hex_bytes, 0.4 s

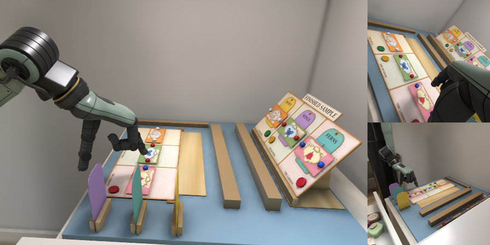R -143 283 489, 3 100 2, 86 -3 51, 82, tips 20 -13 147, 19 124 149, 8 52 89, -13 49 80. Camera 378, 1 37 93, 100 -4 0

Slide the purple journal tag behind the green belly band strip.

7FE80A6D18008008004A0800800800800800800800800800800800800
